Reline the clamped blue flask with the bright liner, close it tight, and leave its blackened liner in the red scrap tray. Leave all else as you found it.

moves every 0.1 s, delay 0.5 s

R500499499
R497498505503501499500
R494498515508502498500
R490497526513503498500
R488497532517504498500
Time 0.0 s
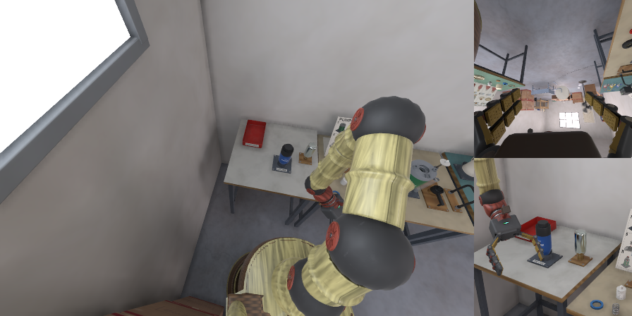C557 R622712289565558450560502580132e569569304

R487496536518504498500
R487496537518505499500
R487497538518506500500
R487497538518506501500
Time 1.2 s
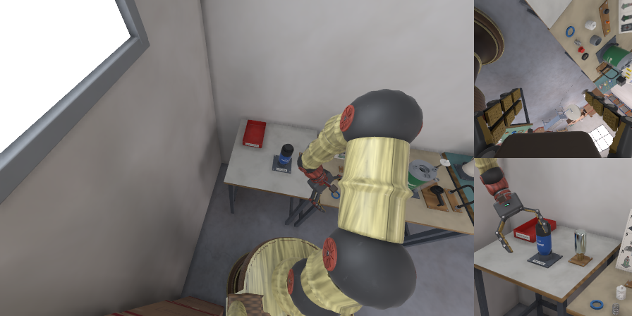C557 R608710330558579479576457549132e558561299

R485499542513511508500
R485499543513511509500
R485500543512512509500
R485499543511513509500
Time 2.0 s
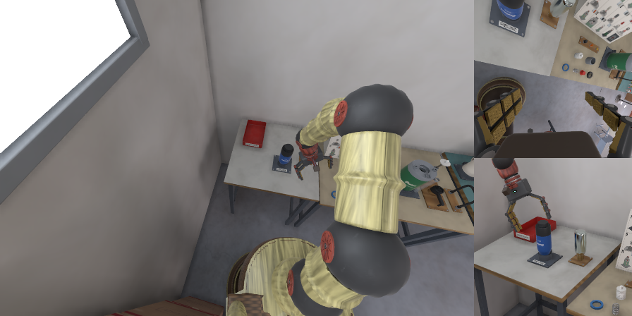C557 R596710364540592497592460507132e557562303

R484502545505514511500
R484502545504515511500
R483503545502515511500
R483504545501515511500
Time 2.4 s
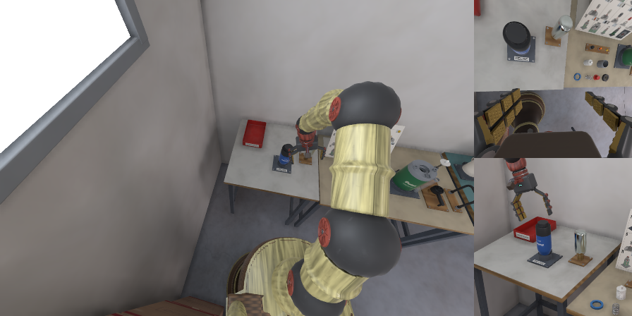C557 R589711385525597501595476481132e558566310

R485504542500514510500
R487504535499513509500
R491502522500508506500
R496500508500503503500
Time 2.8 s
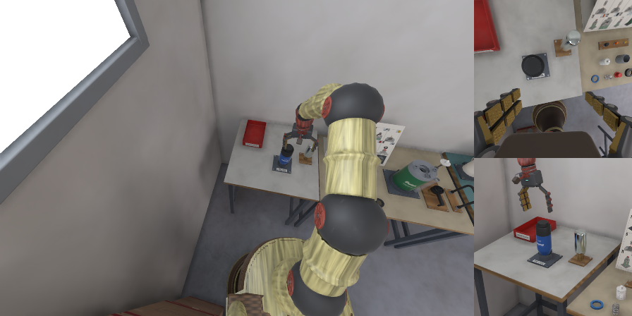C557 R582712404511599502591491460132e560575320

hold
hold
R500499498501500500500
hold
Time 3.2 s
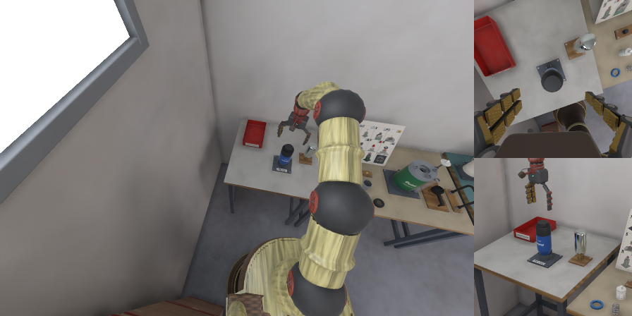C557 R577714416501600499585499447132e561585328

R501502500500500500493
R502513499
R503526498500500500482
R504536497
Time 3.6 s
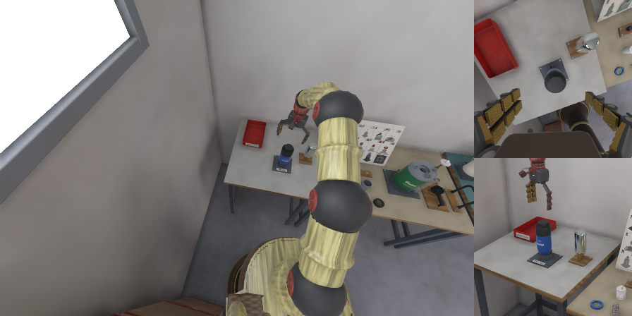C557 R577714417500600500585500447132e561586329

R504538497501500500468
R503537497
R502533497501500500460
R500528498
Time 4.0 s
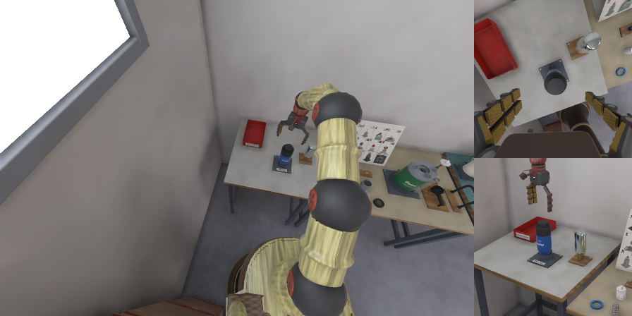C557 R578722417500600499585500447132e562589331

R500522499
R499512499
hold
hold
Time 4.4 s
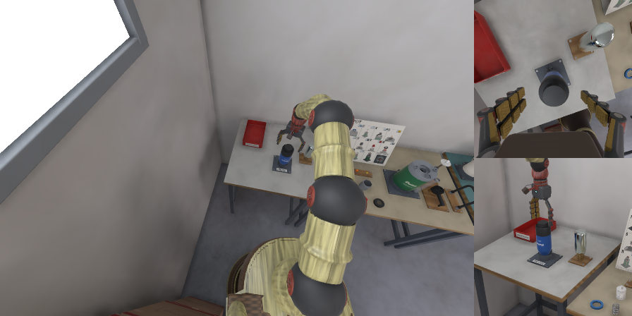C557 R579736416500600500585500447110e563599335

R500498498500500500474
hold
hold
hold
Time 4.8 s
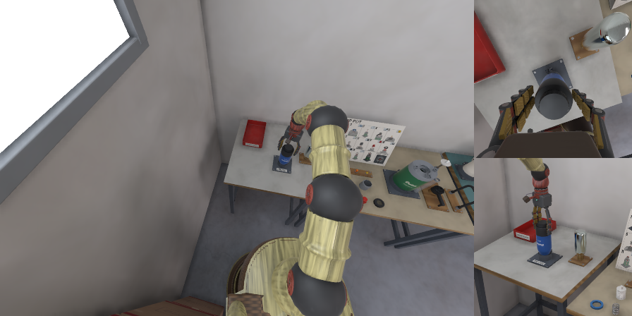C557 R579742416500600500585500447086e564603336

hold
hold
hold
hold
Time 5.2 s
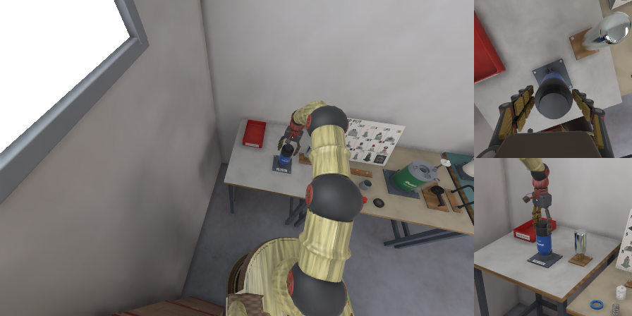C557 R579742416500600500585500447081e564603337

hold
hold
R499498499500477500500
R499498499500454501500
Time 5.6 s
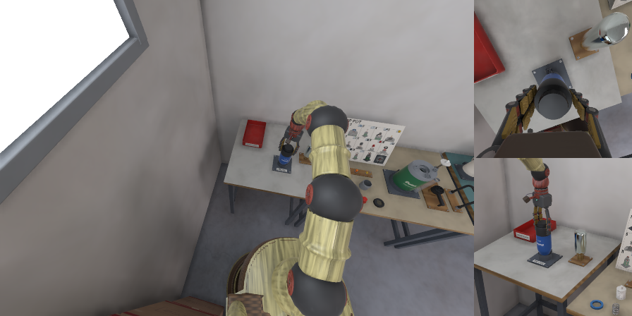C557 R579742416500600500584500447072e564604337

R499498499500443501500
R499498499500443501500
R500498499500443501500
R500498499500443501500
R500498499500443501500
